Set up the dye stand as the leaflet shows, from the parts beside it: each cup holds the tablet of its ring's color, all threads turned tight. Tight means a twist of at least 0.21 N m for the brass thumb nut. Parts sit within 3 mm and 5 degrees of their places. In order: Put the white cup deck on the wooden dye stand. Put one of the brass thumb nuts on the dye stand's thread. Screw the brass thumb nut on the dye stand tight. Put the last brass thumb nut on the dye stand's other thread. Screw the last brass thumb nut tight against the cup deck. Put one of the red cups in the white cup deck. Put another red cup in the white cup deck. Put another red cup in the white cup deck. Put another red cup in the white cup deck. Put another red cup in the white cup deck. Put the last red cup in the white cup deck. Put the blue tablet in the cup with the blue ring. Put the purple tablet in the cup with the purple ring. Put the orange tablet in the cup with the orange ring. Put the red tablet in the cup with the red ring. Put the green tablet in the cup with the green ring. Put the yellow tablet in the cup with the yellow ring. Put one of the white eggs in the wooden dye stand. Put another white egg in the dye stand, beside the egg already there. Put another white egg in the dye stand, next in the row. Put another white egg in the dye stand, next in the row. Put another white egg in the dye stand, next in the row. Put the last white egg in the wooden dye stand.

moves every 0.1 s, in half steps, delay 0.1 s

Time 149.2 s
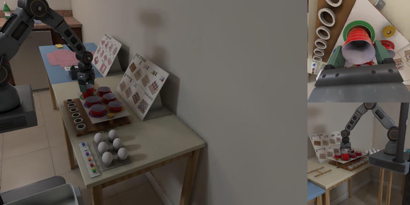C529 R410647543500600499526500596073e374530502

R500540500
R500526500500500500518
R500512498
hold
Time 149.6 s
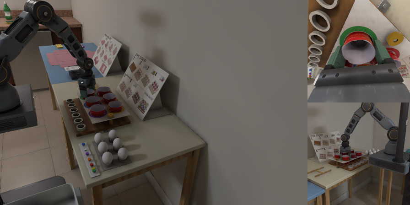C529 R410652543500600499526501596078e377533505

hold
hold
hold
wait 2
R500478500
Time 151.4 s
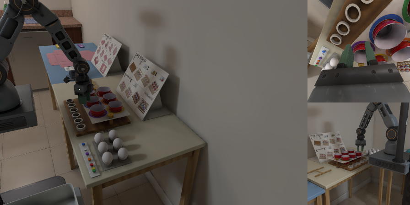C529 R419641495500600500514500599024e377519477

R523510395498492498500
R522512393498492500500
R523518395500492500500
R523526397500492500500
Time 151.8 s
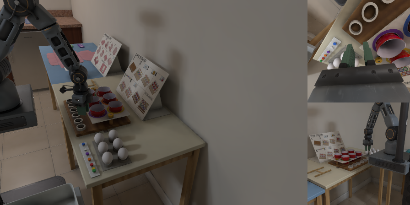C529 R424644469500600501507499600024e382520466

R522532399498492500500
R519544406498492498500
R517556419498494498500
R513556446498494500500
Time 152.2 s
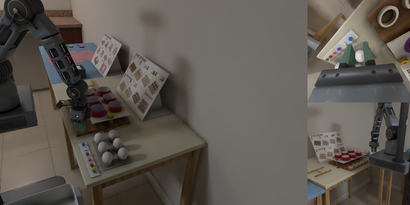C529 R427653451500600500503500600024e390527455

R506548472
R502528489500498498500
R502510498
hold
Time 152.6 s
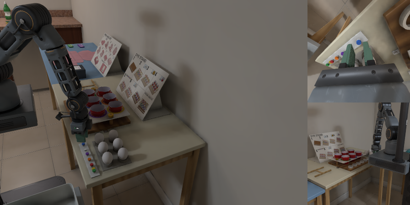C529 R428660448500600500501500600024e395531453

hold
hold
R500518500
R500534502
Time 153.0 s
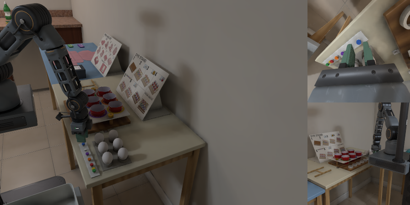C529 R428661448501600500501500600024e396532452

R500534502
R500526500
hold
R500504500
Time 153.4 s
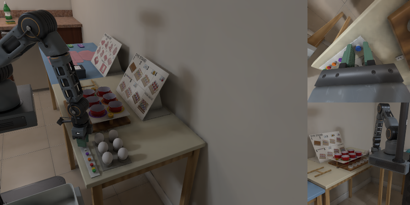C529 R428667448500600500501500600024e400537452

hold
R500500500500500500487
R500500500
hold
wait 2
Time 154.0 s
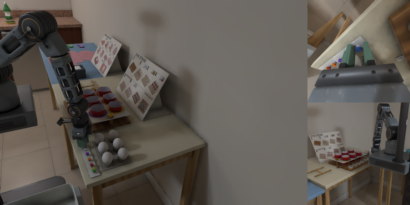C529 R428667448501600500501500600015e400537452

hold
hold
hold
R500474502500500500497
R500446510
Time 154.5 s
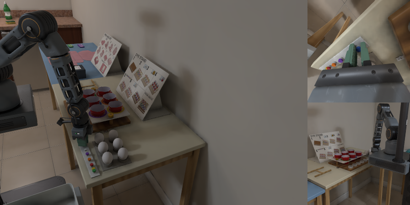C529 R428665448500600500501500600013e399535452

R495430536
R493426563
R493436583
R492452596
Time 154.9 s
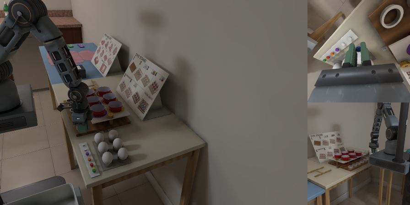C529 R427650460501600500501500600013e388524461

R489464604
R490472606
R488480609
R490484608
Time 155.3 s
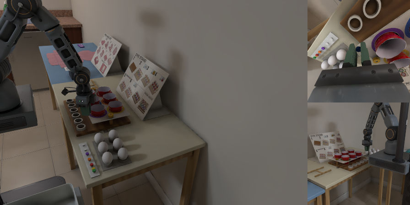C529 R425643483501600499501501600013e382521472

R490490608
R489496611
R489502613
R490508606
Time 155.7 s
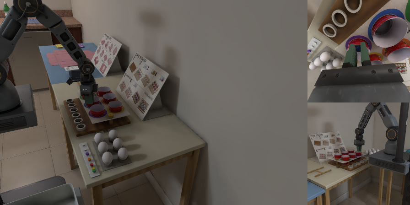C529 R423641507501600499501501600013e379522483

R491516584
R494518557
R498514529
hold
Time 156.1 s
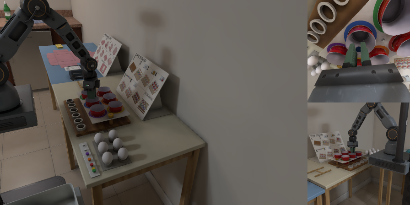C529 R422644521501600499501501600013e380526491

hold
hold
hold
R500526500
R500552500
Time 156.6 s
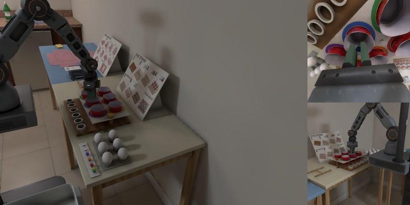C529 R422645521501600500501500600013e382528492

R500566500
R500566500
R498552500
R500534500500500500503
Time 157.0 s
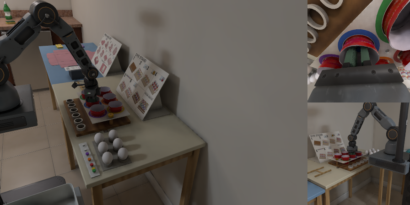C529 R422659521500600500501500600013e388536497

R500514500
R500500500
R500480500
R500460498
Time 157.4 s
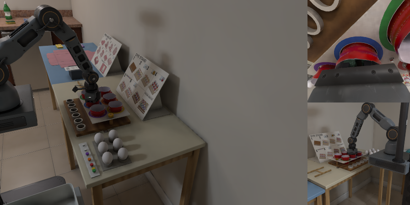C529 R422661521500600500501500600016e388536497

R500440498
R500430500
R500438500
R500452500
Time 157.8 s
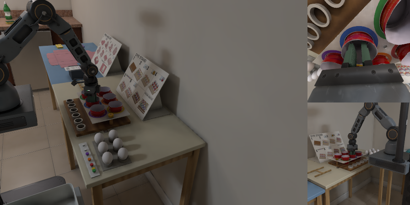C529 R422648521501600500501500600016e381528492

R500474500
hold
hold
R504492479500500500508
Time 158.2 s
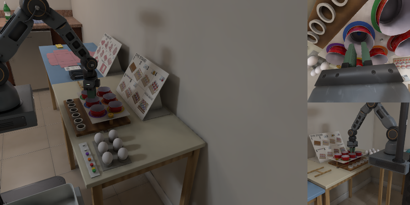C529 R422643521500600500501500600016e380526491

R508484451
R514488423
R518496404
R521502395
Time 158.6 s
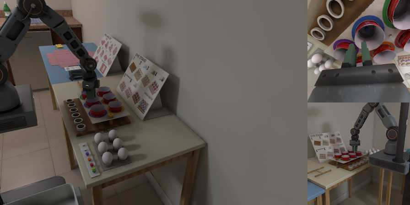C529 R424641508500600500501500600021e380522482

R520506393
R518510394
R518510394
R520512393
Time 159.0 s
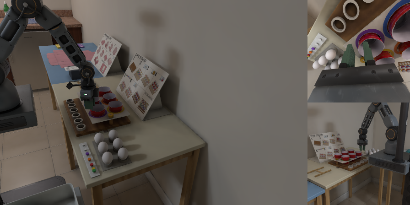C529 R428643485500600500501500600024e383522471

R520516393
R521518395
R519520396
R519524396
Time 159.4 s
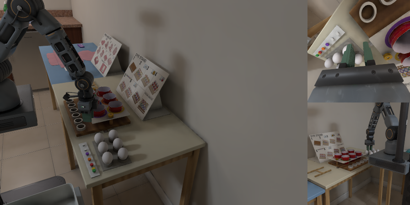C529 R432646462500600500501500600024e388524460

R519530396
R520536400
R517542408
R513544434
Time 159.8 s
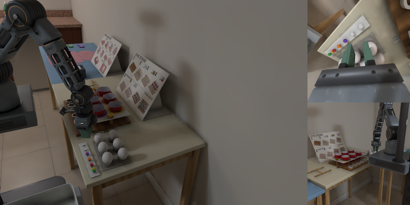C529 R436653439500600500501500600024e394531447

R508540461
R503526485
R501510496
hold
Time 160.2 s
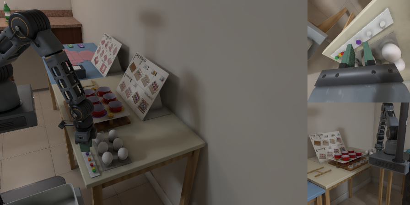C529 R437660432500600500501500600024e397536444

hold
R500516500
R500532500
R500534500
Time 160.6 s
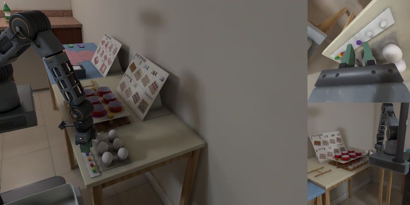C529 R437662432500600500501500600024e399538443

R500526500
hold
R500504500
hold
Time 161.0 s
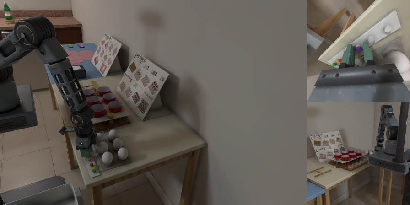C529 R437667432500600500501500600024e401541443

R500500502500500500487
hold
hold
hold
hold
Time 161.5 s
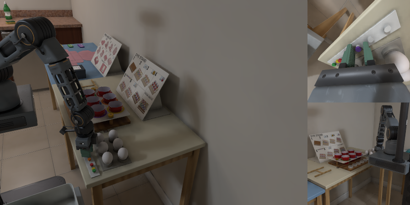C529 R437667432500600500501500600016e401541443

hold
hold
R500500500500500500497
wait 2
R500476500
R499450506
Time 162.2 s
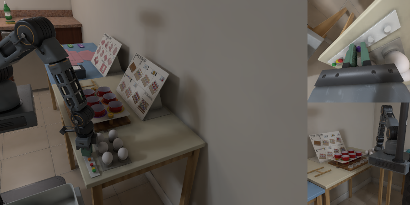C529 R437665432500600500501500600013e400539443

R498432529
R497428554
R497436574
R496448587
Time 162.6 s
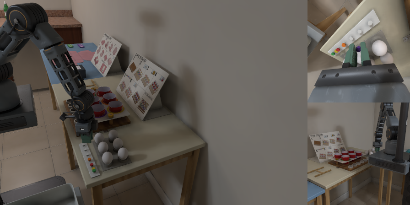C529 R437650443501600499501501600013e392528451

R496462595
R494470597
R493478600
R495484603
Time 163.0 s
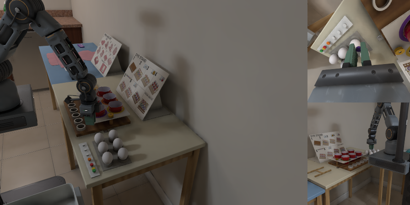C529 R436643464501600499501501600013e387523462

R496490605
R496494605
R495502603
R496508597
